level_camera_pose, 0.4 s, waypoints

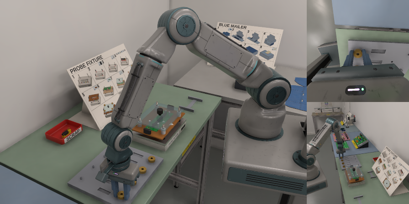R -101 694 648, 0 100 -1, -94 1 35, 26. Base. Camera 725, 0 48 88, 100 0 0
R475673412500600499406501535026 B500500500

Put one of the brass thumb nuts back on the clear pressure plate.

R476665415500600499401500511022
